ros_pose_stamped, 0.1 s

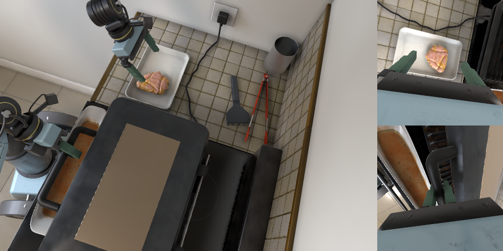R 395 -164 131, 54 -14 -83, 80 -22 56, 18. L 560 146 117, 51 -14 -85, -27 -96 0, 110. Camera 646 -389 883, 6 40 -92, 100 4 8
right_pose: {position: {x: 0.3952, y: -0.1639, z: 0.1313}, orientation: {x: 0.759, y: 0.581, z: 0.179, w: 0.231}}
right_gripper: {position: 0.0184}
left_pose: {position: {x: 0.5596, y: 0.1464, z: 0.1175}, orientation: {x: 0.953, y: -0.129, z: 0.270, w: 0.038}}
left_gripper: {position: 0.1100}

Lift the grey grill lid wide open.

right_pose: {position: {x: 0.3923, y: -0.1624, z: 0.1385}, orientation: {x: 0.758, y: 0.581, z: 0.181, w: 0.235}}
right_gripper: {position: 0.0011}
left_pose: {position: {x: 0.5584, y: 0.1467, z: 0.1181}, orientation: {x: 0.953, y: -0.129, z: 0.271, w: 0.038}}
